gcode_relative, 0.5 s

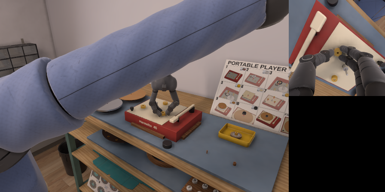R 700 -185 87, 0 1 -100, -53 85 1, 14, tips 0 -19 176, 15 17 177, -15 16 177. Base. Camera 29 -657 506, 69 61 -39, 65 -76 -3

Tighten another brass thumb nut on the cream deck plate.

G91 G1 X-2.0 Y-0.9 Z-1.0 A-0.3 B-0.4 C-51.1 S0.3
M100 (middle) 0.0 -1.3 0.3
